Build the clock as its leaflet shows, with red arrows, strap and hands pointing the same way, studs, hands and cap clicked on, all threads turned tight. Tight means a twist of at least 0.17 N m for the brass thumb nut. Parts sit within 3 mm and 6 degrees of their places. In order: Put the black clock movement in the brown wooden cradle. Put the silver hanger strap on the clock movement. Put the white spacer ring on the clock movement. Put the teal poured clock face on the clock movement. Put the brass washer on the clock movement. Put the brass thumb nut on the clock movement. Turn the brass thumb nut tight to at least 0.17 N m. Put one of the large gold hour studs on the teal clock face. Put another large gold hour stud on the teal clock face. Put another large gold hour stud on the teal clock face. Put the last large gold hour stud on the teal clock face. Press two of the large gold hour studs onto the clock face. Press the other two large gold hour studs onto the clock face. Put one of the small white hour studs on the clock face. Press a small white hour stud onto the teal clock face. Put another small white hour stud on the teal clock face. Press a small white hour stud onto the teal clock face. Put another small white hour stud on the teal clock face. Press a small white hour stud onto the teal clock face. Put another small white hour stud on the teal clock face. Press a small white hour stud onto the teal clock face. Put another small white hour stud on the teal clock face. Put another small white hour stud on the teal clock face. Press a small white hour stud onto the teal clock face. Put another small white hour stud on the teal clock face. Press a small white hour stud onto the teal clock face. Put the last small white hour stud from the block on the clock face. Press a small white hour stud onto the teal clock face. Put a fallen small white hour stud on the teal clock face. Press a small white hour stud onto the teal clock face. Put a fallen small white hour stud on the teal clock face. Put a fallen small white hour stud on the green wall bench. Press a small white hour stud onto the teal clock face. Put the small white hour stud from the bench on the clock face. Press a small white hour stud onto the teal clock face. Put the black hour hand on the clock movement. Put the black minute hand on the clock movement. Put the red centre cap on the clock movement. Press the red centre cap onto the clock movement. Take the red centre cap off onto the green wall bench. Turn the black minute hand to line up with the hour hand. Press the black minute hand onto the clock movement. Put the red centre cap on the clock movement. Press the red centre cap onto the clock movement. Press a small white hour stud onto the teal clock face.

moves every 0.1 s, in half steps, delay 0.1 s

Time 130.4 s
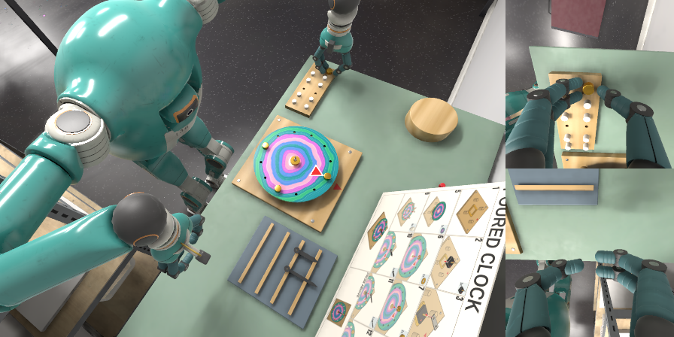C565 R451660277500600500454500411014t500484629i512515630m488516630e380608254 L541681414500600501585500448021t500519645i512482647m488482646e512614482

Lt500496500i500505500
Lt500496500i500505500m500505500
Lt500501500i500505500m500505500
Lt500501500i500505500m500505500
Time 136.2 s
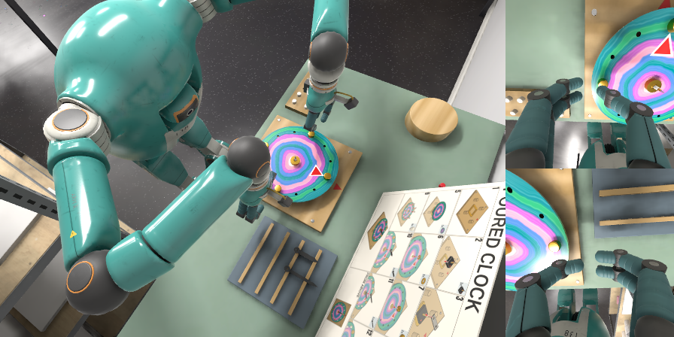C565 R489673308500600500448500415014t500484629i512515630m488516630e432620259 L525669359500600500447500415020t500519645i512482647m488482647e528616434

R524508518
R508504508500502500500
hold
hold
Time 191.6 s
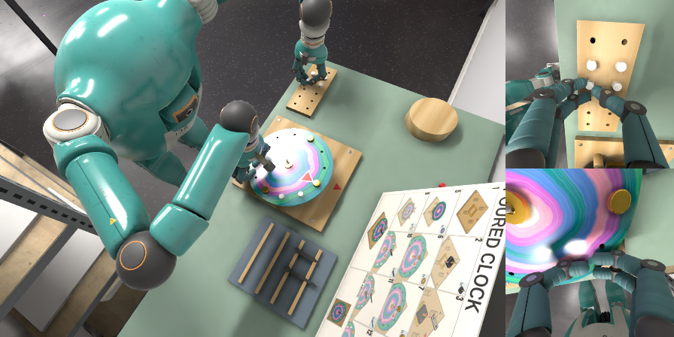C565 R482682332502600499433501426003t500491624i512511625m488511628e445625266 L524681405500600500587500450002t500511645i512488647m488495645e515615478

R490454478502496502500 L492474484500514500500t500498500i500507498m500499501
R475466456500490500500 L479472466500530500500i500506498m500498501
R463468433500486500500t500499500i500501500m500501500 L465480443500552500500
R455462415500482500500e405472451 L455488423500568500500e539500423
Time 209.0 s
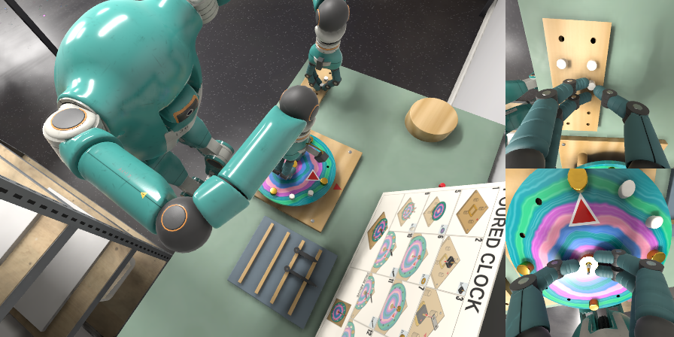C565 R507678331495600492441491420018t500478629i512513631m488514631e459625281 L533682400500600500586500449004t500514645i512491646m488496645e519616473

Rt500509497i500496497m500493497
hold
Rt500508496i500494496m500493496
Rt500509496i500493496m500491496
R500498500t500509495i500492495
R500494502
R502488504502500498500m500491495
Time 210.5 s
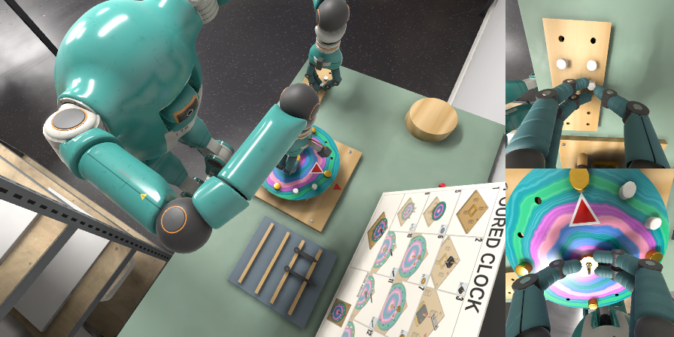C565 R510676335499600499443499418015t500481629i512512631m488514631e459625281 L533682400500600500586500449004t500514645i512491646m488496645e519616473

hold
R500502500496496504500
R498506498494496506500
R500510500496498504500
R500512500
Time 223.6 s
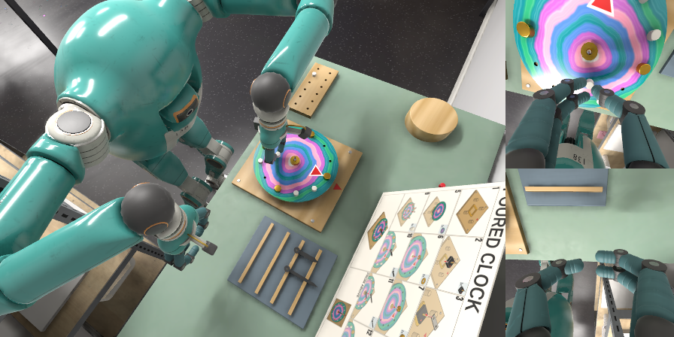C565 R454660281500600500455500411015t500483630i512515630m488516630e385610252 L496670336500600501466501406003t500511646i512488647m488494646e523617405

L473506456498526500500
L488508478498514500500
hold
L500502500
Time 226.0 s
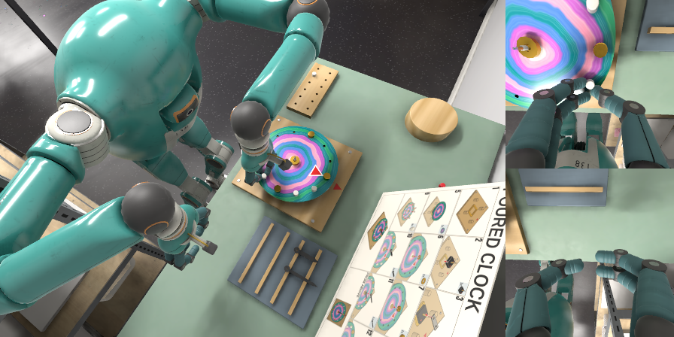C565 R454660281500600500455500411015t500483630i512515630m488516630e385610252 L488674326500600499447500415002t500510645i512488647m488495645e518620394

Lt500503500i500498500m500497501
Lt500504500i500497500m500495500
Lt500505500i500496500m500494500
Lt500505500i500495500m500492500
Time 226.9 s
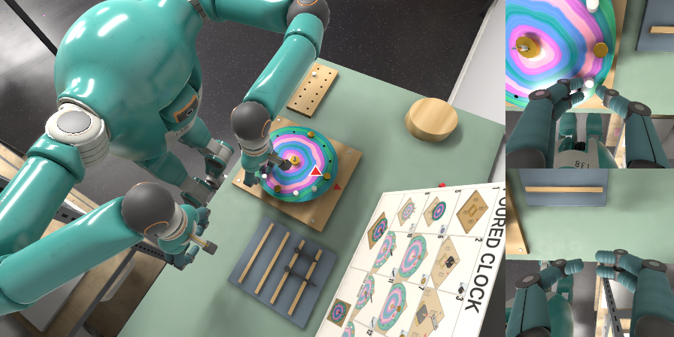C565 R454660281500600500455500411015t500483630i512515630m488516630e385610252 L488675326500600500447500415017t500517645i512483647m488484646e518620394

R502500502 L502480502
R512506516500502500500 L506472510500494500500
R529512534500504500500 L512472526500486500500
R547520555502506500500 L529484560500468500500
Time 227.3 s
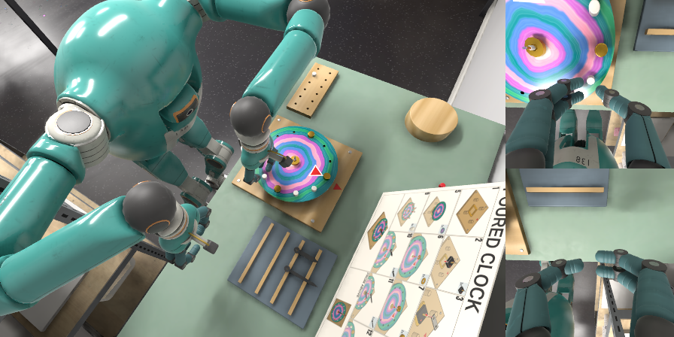C565 R455660282500600500454500411015t500483630i512515630m488516630e387610252 L488671327500600500448500414017t500517645i512483647m488484646e518618395

R561528573502508502500 L543498589500452500500
R567530583500510502500 L552508605502444502500e538494605
R567530585500512500500 L552510609502442502500
R567532585500512498500e612524524 L550510609500442500500
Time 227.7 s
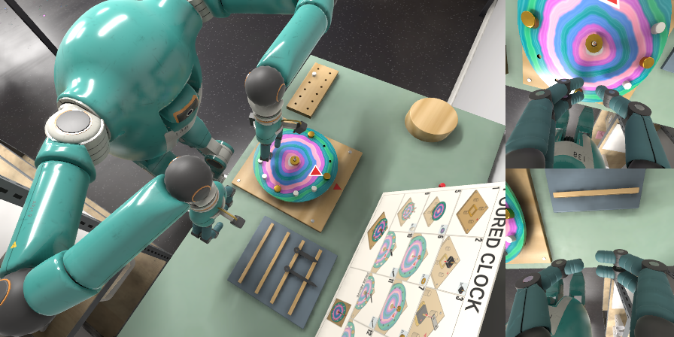C565 R467665296499600500449500414015t500483630i512515630m488516630e408617251 L496669343500600500477500403017t500517645i512483647m488484646e525616412

R567530583500510498500 L550508609500442500500
R561528575502508500500 L552510607502442500500
R553524563502508500500 L552512607502442502500
R537518543500506500500 L550512607502442502500
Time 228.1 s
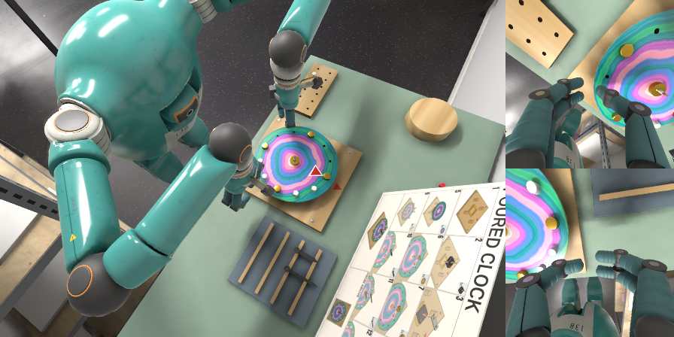C565 R481672314499600500443500418015t500483630i512515630m488516630e431622258 L508671367500600499521499402017t500517645i512483647m488484646e528616439

R520514526500504500500 L550510605502444500500
R508508512 L552510607502442498500
L550510603500444500500e452488607
R500500500 L547510597500448500500e447482595
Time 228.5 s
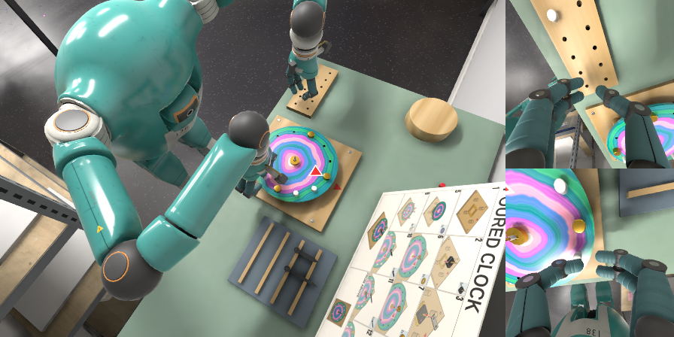C565 R487675321499600500440500420015t500483630i512515630m488516630e440625263 L519674390500600500560500420017t500517645i512483647m488484646e522616465

L541508585502456500500
L529506560502468500500
L519504536500480500500
L508502518500490498500
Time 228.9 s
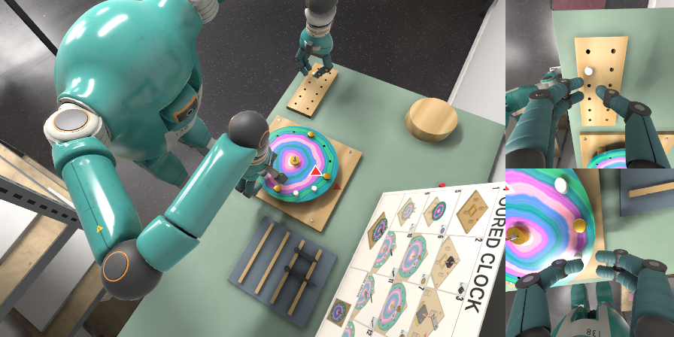C565 R487675321500600500440500420015t500483630i512515630m488516630e440625263 L527676409500600500583500445017t500517645i512483647m488484646e512613482

hold
hold
L500500498
hold
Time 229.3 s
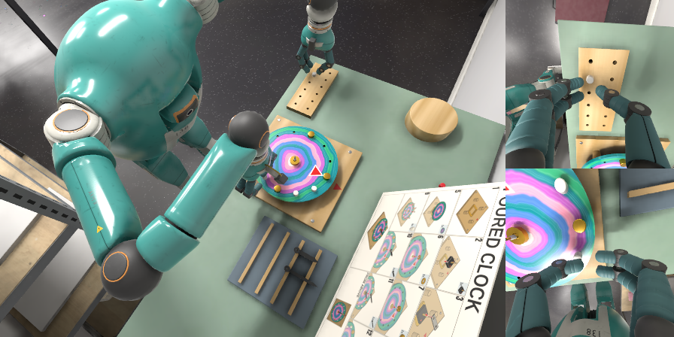C565 R487675321500600500440500420015t500483630i512515630m488516630e440625263 L528676411500600500586500448017t500517645i512483647m488484646e511612484

hold
R502510500 L502514500
R502520500500500498500 L502526500
R502526500 L502528500500500502500
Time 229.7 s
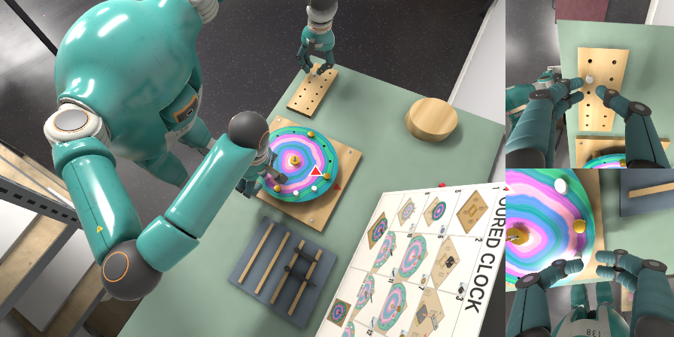C565 R487676321500600500440500420015t500483630i512515630m488516630e440625263 L529677411501600500586500448017t500517645i512483647m488484646e511613483

R500524500 L500522500
R500526498 L500514500
R498528496t500498503
R498526496
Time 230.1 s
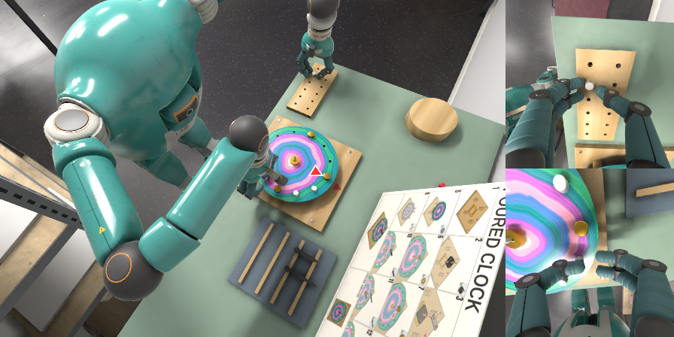C565 R488679321502600501440502420013t500486625i512515630m488516630e439627263 L529681411500600500586500448017t500517645i512483647m488484646e512614483

R496524494t500496507
R496522494t500495508
Rt500495509
Rt500494510
Rt500493511 Lt500501501i500501500
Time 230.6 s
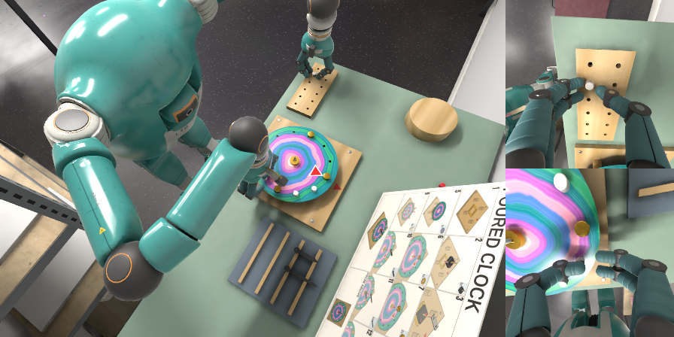C565 R488679321502600501440502420012t500486624i512515630m488516630e439627262 L529682411500600500586500448017t500517645i512483647m488484646e512614483

hold
Rt500492511
Rt500491511 Lt500496500i500504500m500503500
Rt500490511 Lt500495500i500505500m500504500
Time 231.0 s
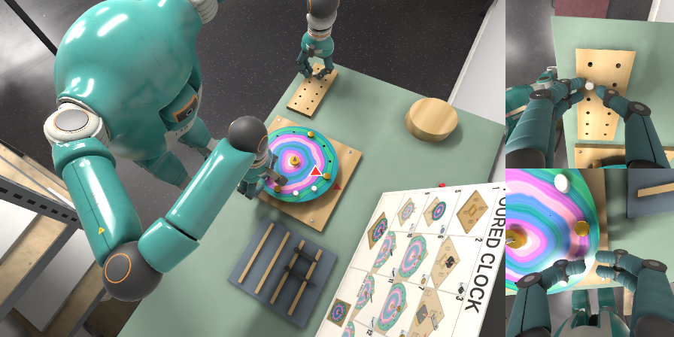C565 R488679321503600501440503420012t500486626i512515630m488516630e439627262 L529681411500600500586500448016t500517646i512484647m488484646e512614483

Rt500489511 Lt500495500i500505500
Rt500489512 Lt500494500i500505500m500504501
Rt500488512 Lt500495500i500501500m500504501
Rt500487512 Lt500499499m500505500
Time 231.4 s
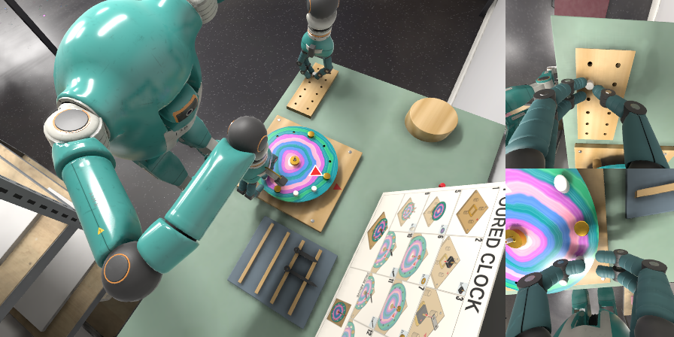C565 R488679321503600501440503420012t500486628i512515630m488516630e439627262 L529681411500600500586500448007t500512646i512488647m488488647e512614483

Lt500500499i500500499m500506499
Lt500497499i500503499m500502499
Rt500486510 Lt500493498i500505499m500503499
Rt500486510 Lt500492498m500502499
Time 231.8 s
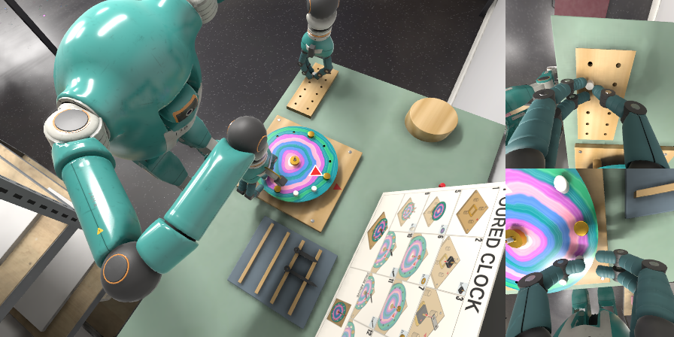C565 R487678321503600501440503420013t500485629i512515630m488516630e439627262 L529681411500600500586500448004t500512646i512488647m488493646e512614483

R498526496 L502500500i500506498
R498504498t500486510 L502494498
R496482496 L502484496500502500500t500495498
R488476488498498504500 L502474488500508500500i500507497
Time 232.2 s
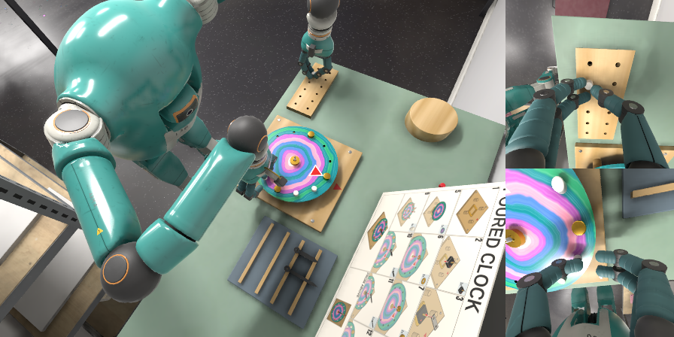C565 R487677320501600501440502420017t500481633i512515630m488516630e439626262 L529681411500600500585500448002t500510646i512487647m488495646e512614483

R474476476498494502500t500495502 L502472474500518500500
R455470457498490500500t500508494 L503480438500536500500
R441464439498488500500t500511492e419468463 L503486404500556500500
R433460431500488500500t500509493 L502488388502566500500e558512397
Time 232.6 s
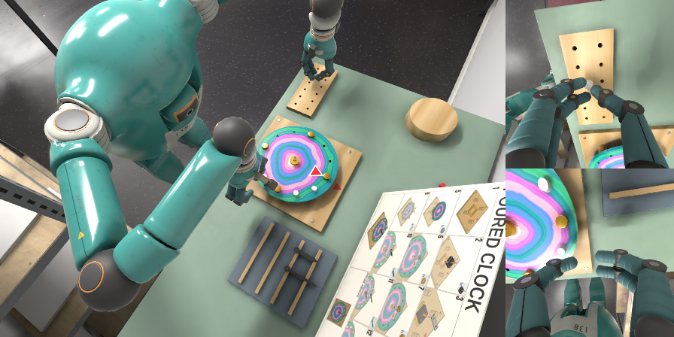C565 R480671314501600500444500417022t500477635i512515630m488516630e432623259 L529675401500600500573500432002t500510645i512487647m488495646e516615477

R433458433500486500500 L502488386500568500500e548510387
R439464441500488502500 L502490388500568500500e536506389
R447470449500490502500 L502490386500568500500
R463476465500492500500 L504488386498568498500
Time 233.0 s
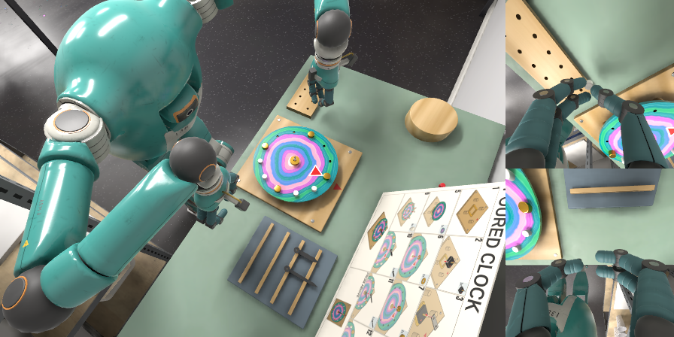C565 R466662300501600500452501412015t500483630i512515630m488516630e411616252 L530672376499600501530501405002t500510645i512487647m488495646e526617454

R478488478 L502492386498568500500
R490494488498498502500 L502492386500570500500
L504494388500568498500
L502498398500562498500
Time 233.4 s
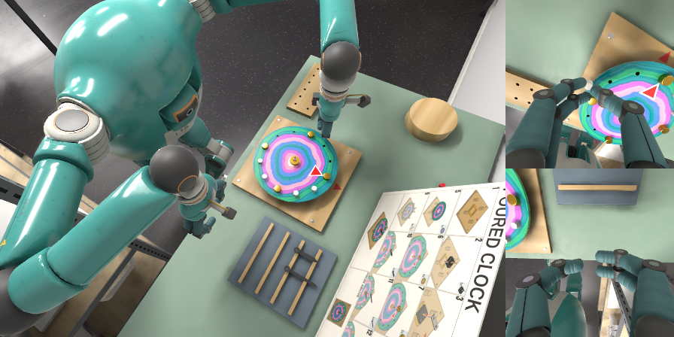C565 R462660296500600500455500411015t500483630i512515630m488516630e402613251 L530670352499600501479501402002t500510645i512487647m488495646e529619429

L501500416498552500500
L501508444498536500500
L502512470498518498500
L502510488500508498500
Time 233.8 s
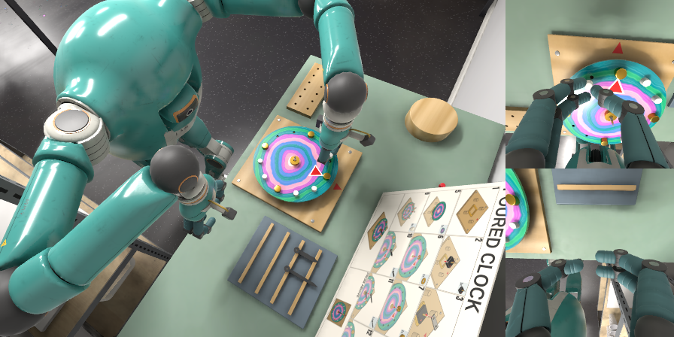C565 R462660295500600500455500411015t500483630i512515630m488516630e402613251 L530671336500600501449500414002t500510645i512487647m488495646e525620410

hold
L500500500498500500500
hold
hold
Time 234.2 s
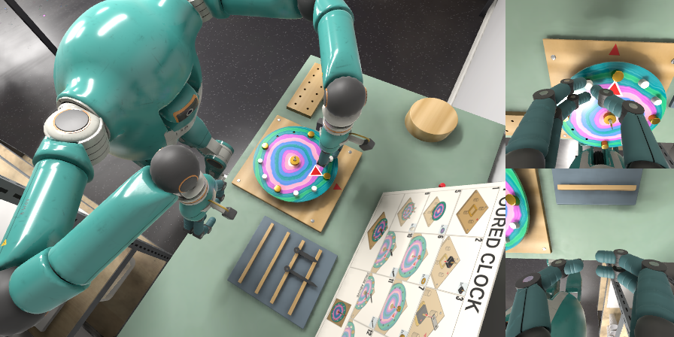C565 R462660295500600500455500411015t500483630i512515630m488516630e402613251 L530672335500600500447500415002t500510645i512487647m488495646e525620409

hold
L500508500
L500516500
L500516500
L500514500
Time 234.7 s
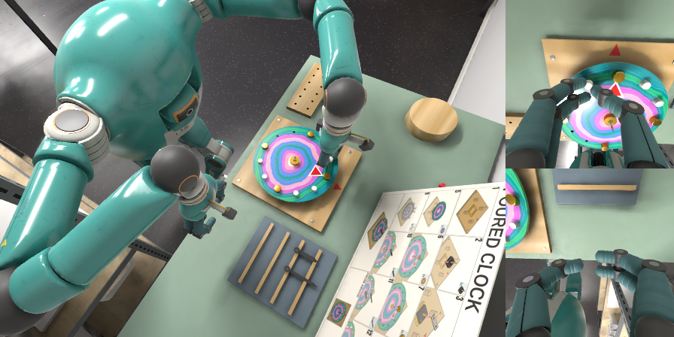C565 R462660296500600500455500411015t500483630i512515630m488516630e402613251 L530673335500600500447500415002t500510645i512487647m488495646e525621409

hold
hold
hold
Lt500498499i500504499
Lt500501500i500501500
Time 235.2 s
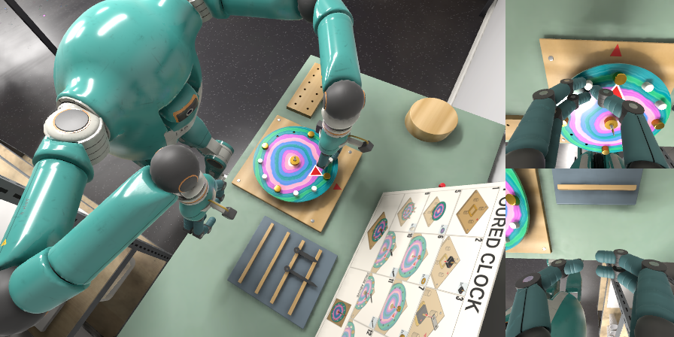C565 R462660296500600500455500411015t500483630i512515630m488516630e402613251 L530675335500600500447500415001t500509645i512487647m488495646e525622409

Lt500502500i500499500m500498500
Lt500503500i500497500m500497500
Lt500504500i500496500m500495500
Lt500509500i500491500m500489500
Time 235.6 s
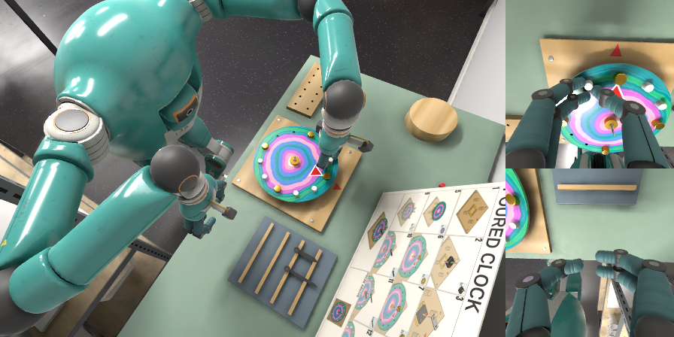C565 R462660296500600500455500411015t500483630i512515630m488516630e402613251 L530675335500600500447500415004t500511645i512486647m488494645e525622409

Lt500515500i500486500m500486501
Lt500516500i500485500m500488501
Lt500513501i500488500m500492501
Lt500509501i500492500
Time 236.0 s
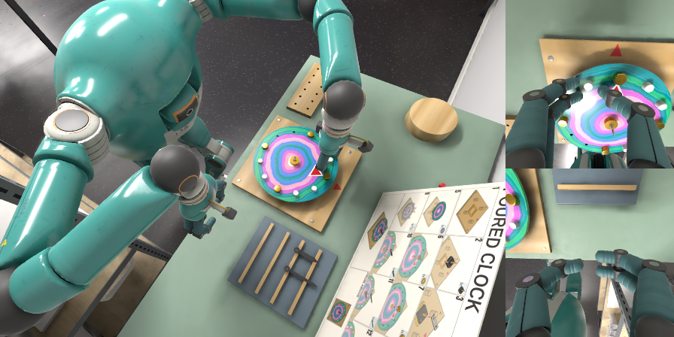C565 R462660296500600500455500411015t500483630i512515630m488516630e402613251 L530675335500600500447500415028t500523645i512475646m488481646e525622409

R512502508500504500500 L500498500t500499500i500501500m500499500
R534508519500510500500 L500490500t500484496i500514497m500510497
R562516533502516500500 L498478508500498500500t500470488i500526493m500521492
R591520547502522500500 L498468522500492502500t500465482i500530489m500526488
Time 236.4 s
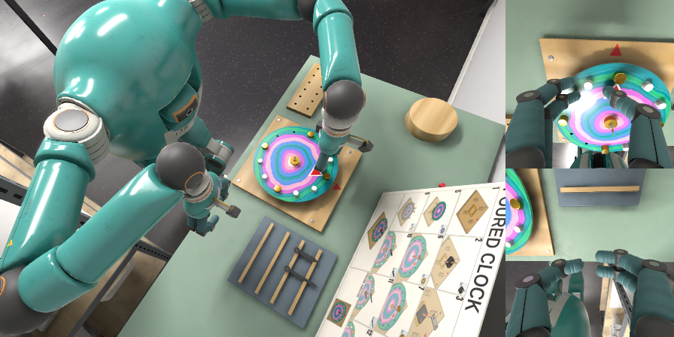C565 R465660297500600500452500412015t500483630i512515630m488516630e407614252 L530674335500600500447500415031t500525644i512473646m488480646e525622409

R607524558500528500500 L495474552498482504500t500510504i500496503m500490503
R611526562500528500500 L487490594496468504500
R611526562500528498500 L482504622496458506500m500482506e518494632
R609524560500530498500 L482508628496456508500
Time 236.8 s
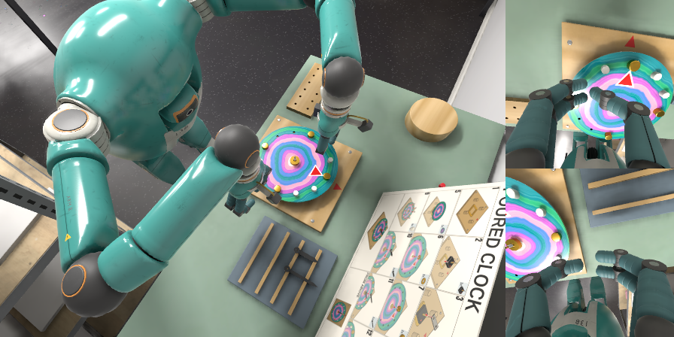C565 R486665309499600500436500423015t500483630i512515630m488516630e432620259 L529669346499600498459498409013t500514642i512484645m488485644e528619422

R609524558500530498500 L482510628496456508500
R609526558500528498500 L482512626496456510500
R607524558500528498500 L482512626498456510500i500499500
R599524553500526498500 L480512626498456510500
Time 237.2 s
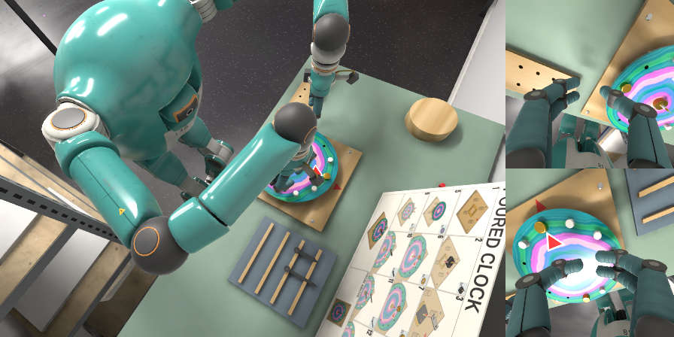C565 R510671322499600500421499439015t500483630i512515630m488516630e453623274 L525671374495600494491493401029t500524645i512478647m488477646e527619452

R579520541500520498500 L480510626498456510500
R554516527500514498500 L482510628498456510500
R530510514500508498500 L482510628500456512500
R512504504 L482510628500456512500
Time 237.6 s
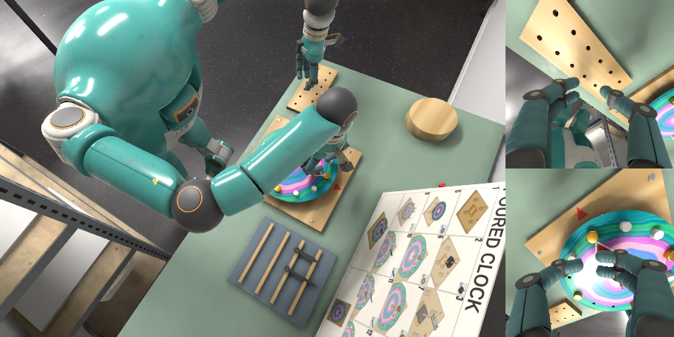C565 R527675331499600500413499452015t500483630i512515630m488516630e465625290 L521674401491599489525492403030t500524645i512477647m488477646e513615481

L482510626500458512500
L484512624500458512500e377458572
Re498494496 L484512622502458512500
L484510614502462510500
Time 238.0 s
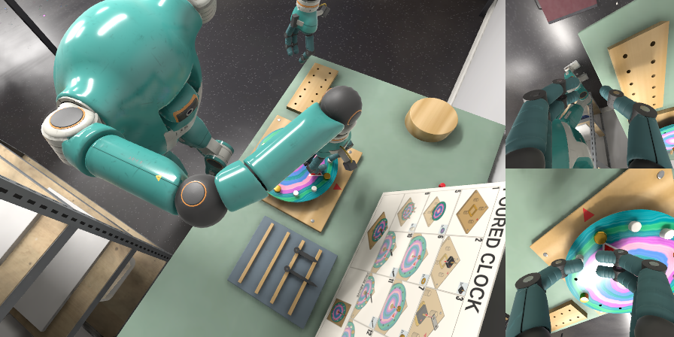C565 R528676332500600500412500453015t500483630i512515630m488516630e466625291 L517676429487598485555495417030t500524645i512477647m488477646e488605501

L487506592502470508500
L493506564502478506500
L497504536502488504500
L498502514500496502500
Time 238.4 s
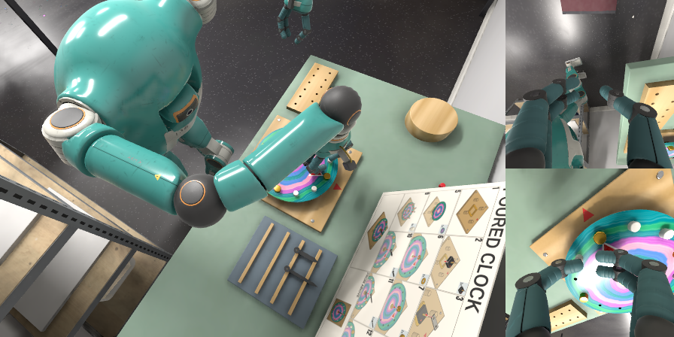C565 R528676332500600500412500453015t500483630i512515630m488516630e466624291 L514678449484597482573499432030t500524645i512477647m488477646e470599506

L500500502
hold
hold
hold
R498510504
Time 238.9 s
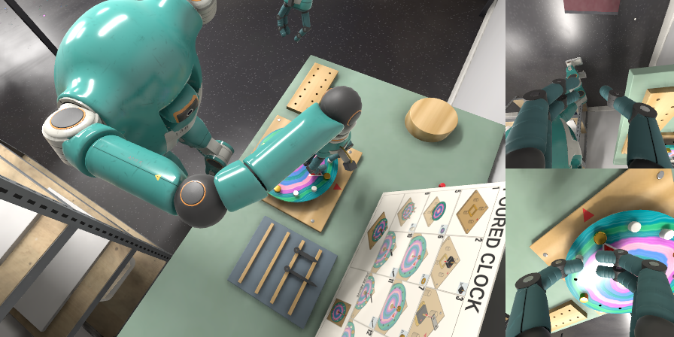C565 R528676332500600500412500453015t500483630i512515630m488516630e466624291 L514678450484597482574500433030t500524645i512477647m488477646e469599506

R496518506502502500500
R498524504
R500522500
R498528498
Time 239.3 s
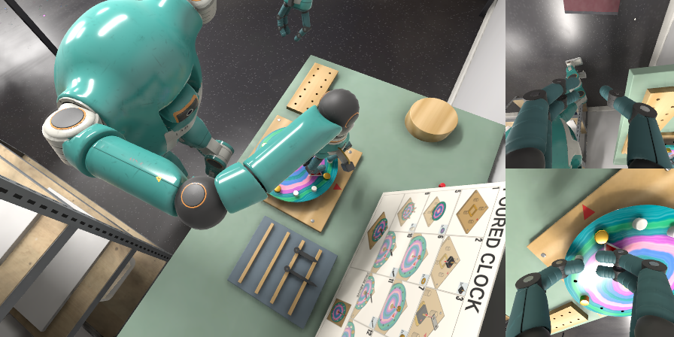C565 R528678333501600501412501453014t500485627i512515630m488516630e466626291 L514678450484597482574500433030t500524645i512477647m488477646e469599506

R498532498
R496530496
Rt500497506
Rt500496507
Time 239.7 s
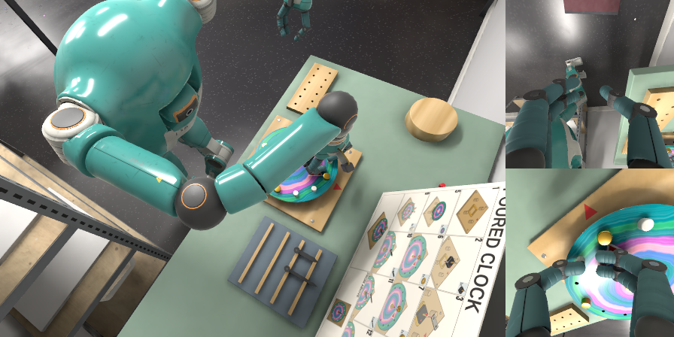C565 R529680333502600501412502453013t500486624i512515630m488516630e465627290 L514678451484597482574500433030t500524645i512477647m488477646e469599506

Rt500496508
Rt500495509
Rt500494510
Rt500494510
Rt500493511
Rt500492511
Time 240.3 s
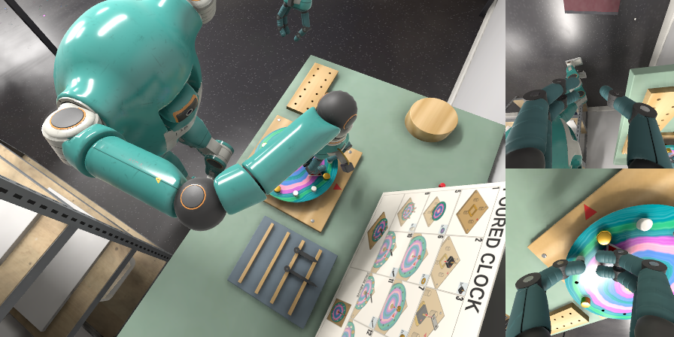C565 R528679333502600501412503453012t500486626i512515630m488516630e465626290 L514678451484597482574500433030t500524645i512477647m488477646e469599506

Rt500491511
R496526496t500490511
R496506496t500490511
R496482498t500490511
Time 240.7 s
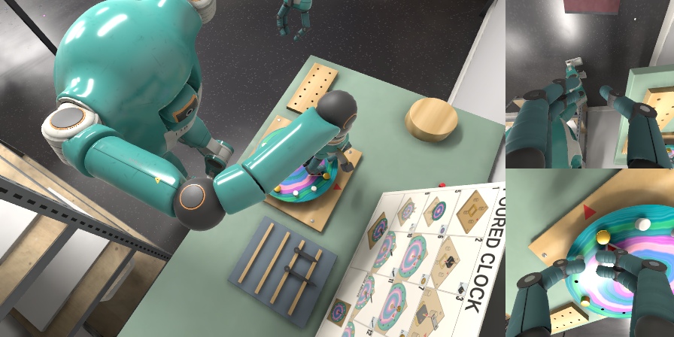C565 R528678333502600501412502453013t500485629i512515630m488516630e465626290 L514678451484597482574500433030t500524645i512477647m488477646e469599506

R500468504t500490508
R506458514
R511440534t500504494
R515430550t500507492
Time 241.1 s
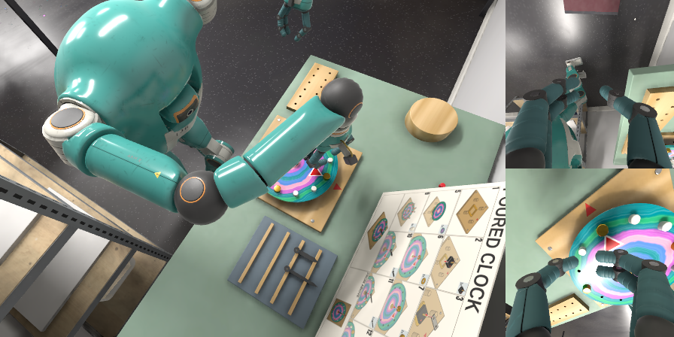C565 R529671335500600501411500453023t500475638i512515630m488516630e466623292 L514678450484597482574500433030t500524645i512477647m488477646e469599506

R515430554t500507493
R515442546
R510458532
R506474520
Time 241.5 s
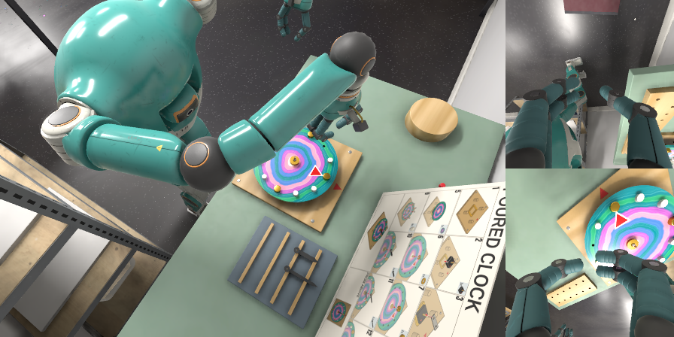C565 R532657345500600500411500454015t500483630i512515630m488516630e470614303 L514678450484597482574500433030t500524645i512477647m488477646e469599506

R502488510
hold
hold
hold
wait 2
